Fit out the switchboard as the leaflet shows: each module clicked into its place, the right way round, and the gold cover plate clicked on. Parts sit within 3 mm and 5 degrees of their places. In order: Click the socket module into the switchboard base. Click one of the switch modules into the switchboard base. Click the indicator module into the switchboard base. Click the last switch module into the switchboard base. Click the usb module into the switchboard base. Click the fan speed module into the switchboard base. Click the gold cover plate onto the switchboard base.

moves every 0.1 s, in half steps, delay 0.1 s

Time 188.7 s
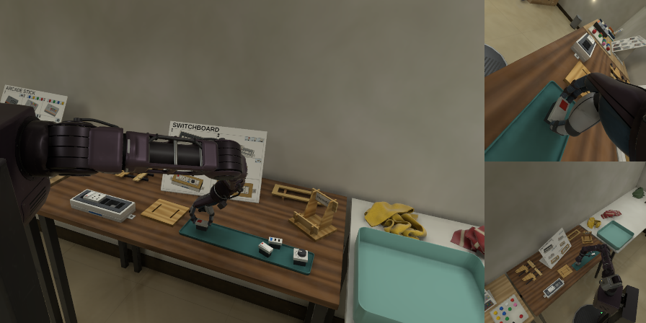C525 R477668476500600500403500526040t513513605i520565605m505565605r492534551l482533545e494583423

R432438528500534500500
R399454546500548500500r500501498l500501499
R381464555500550500500
R373470559499544502500
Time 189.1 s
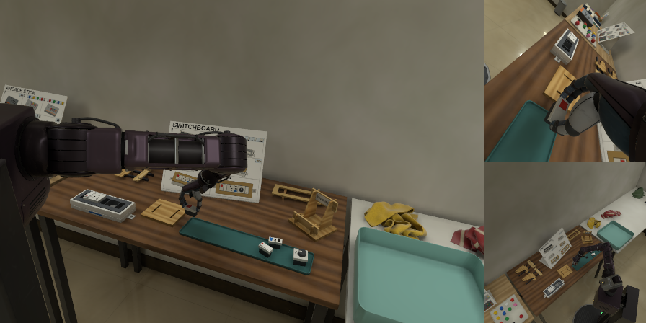C525 R467658481501600500410501543039t513513605i520565605m505565605r492534549l482534544e497577419

R375472560500538503500
R374474561502534501500
R373474563502530501500r500501499l500500499e449488585
R372478560500530500500
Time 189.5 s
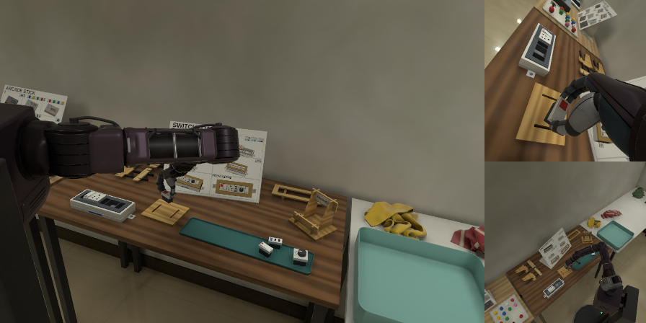C525 R441652494500600500425500566039t513513605i520565605m505565605r492535548l482535543e492576429

R371482555500532500500
R370490546500538500500
R369498538502546501500
R370506528502554501500
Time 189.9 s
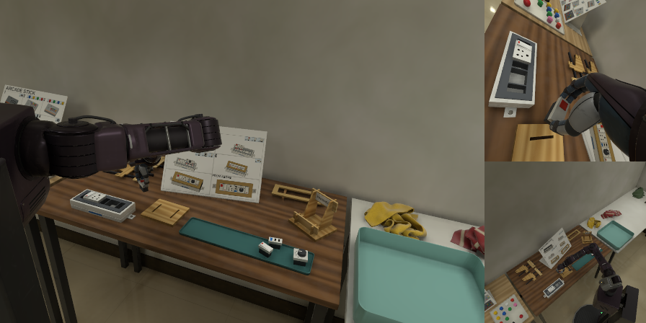C525 R417650504500600499441501580039t513513605i520565605m505565605r492535547l482535542e480577445

R371512519503558500500
R373516510501562498500e386554556
R376520503501564498500e374550549
R379522500500566500500e360546540
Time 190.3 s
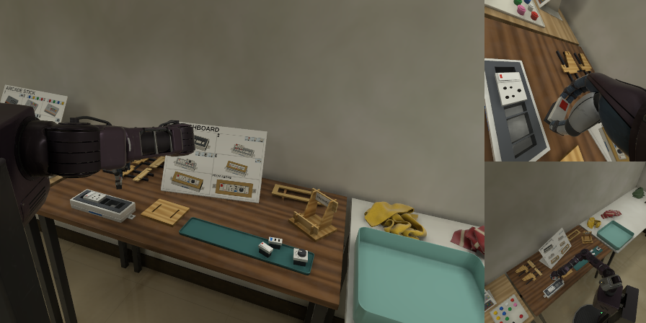C525 R392652507500600500474500597039t513513605i520565605m505565605r492535547l482535542e461587457

R380520498500566500500e347532533
R388516497500562500500e345508527
R400510496501556498500e352490517
R426508498501542498500e384486506
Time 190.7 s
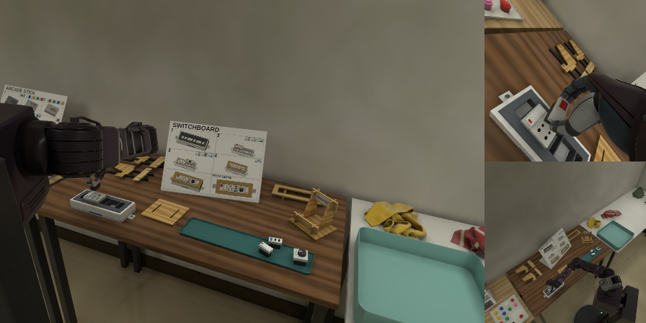C525 R373655507499600499510501599039t513513605i520565605m505565605r492535547l482535542e433592463

R452514496501528498500e421496497
R478514498e457498497
R492510497
R498502499500502500500
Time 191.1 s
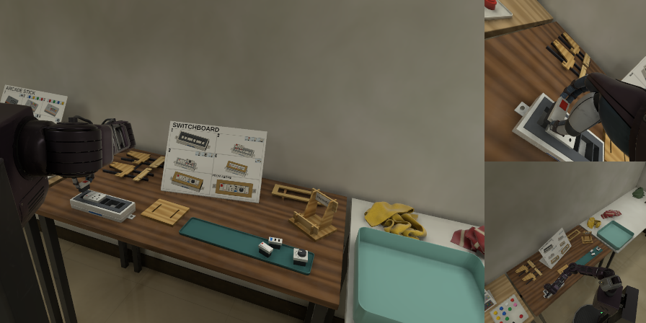C525 R362658507500600500531500595039t513513605i520565605m505565605r492535547l482535542e416591464

hold
R500500497500500500500
R500500497
R500508497
R498516496e497502498
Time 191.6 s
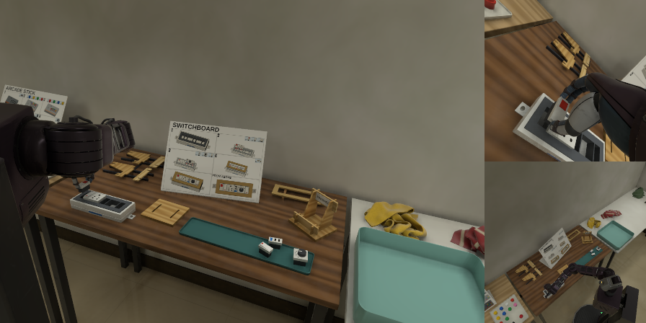C525 R362658507500600500531500595039t513513605i520565605m505565605r492535547l482535542e416591464

R498520496500498503500e494498501
R500518497e493496502
R500514497500500500500
R500510497
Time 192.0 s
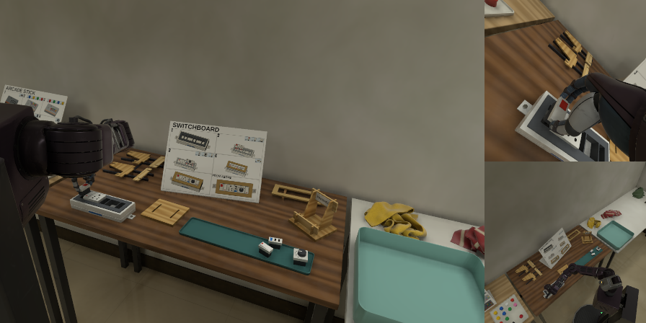C525 R362661507499600500530500595039t513513605i520565605m505565605r492535547l482535542e415591464

R498506499
R498504499
hold
R500502497
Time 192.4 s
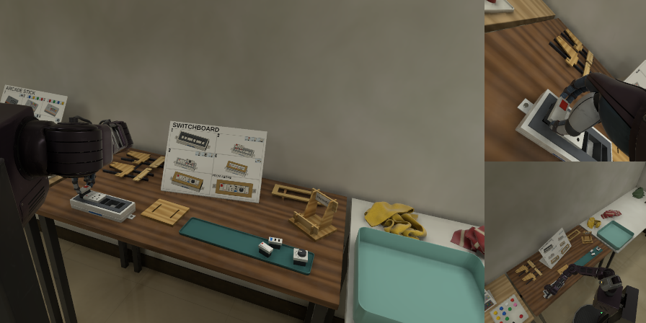C525 R362663507500600500531500595039t513513605i520565605m505565605r492535547l482535542e414592463

R500504497
R500508497
hold
hold
